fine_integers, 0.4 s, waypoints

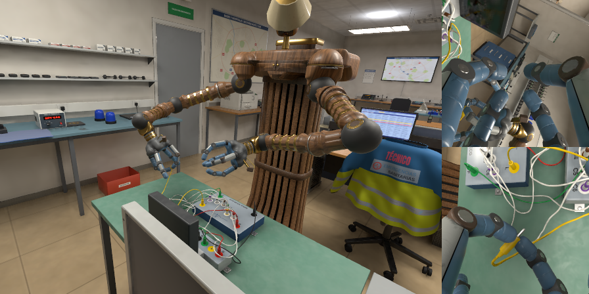R 610 -220 195, -28 52 -81, 59 -57 -57, 4, tips 0 -11 162, 116 0 177, 0 13 163, -130 0 171. L 596 19 296, 88 -38 -28, 46 82 34, 38, tips 0 29 179, 28 0 179, 0 -28 179, -28 0 179. Base. Camera 1219 665 661, -70 -65 -30, -69 72 5
61042,-22001,19541,-23399,-9127,923,434,0,-1126,16203,11632,-30,17669,20,1268,16291,-12966,-17,17068,59553,1850,29649,6919,17188,-332,3787,0,2909,17875,2846,-25,17903,-11,-2838,17888,-2836,28,17892,0,0,0

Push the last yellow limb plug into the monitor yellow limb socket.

64129,-15931,22623,-22399,-3947,1120,0,0,282,15029,11640,-29,17662,12,-1129,14182,-13012,-14,17027,59550,1839,29625,6915,17185,-341,3815,0,2893,17870,2885,-24,17919,-11,-2911,17906,-2875,28,17908,2,-9,-1
